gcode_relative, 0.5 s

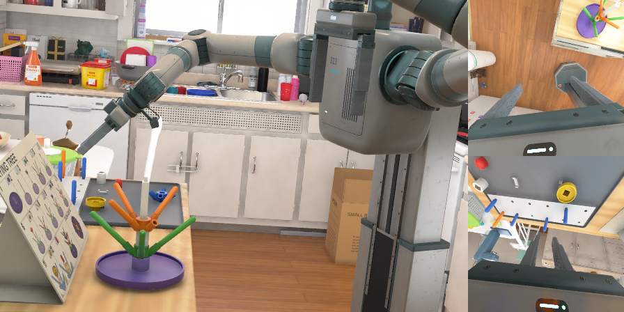R 651 -485 1062, 59 -34 -73, 42 90 -8, 32. L 402 379 1344, 0 0 -100, 0 -100 0, 128. Camera 1136 1488 1519, -43 -88 -22, -90 42 9

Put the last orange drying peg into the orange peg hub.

T1 G91 G1 X-21.4 Y-121.3 Z-24.8 A-0.5 B-9.1 C-14.4 S31.5
T2 G91 G1 X0.0 Y-0.4 Z0.1
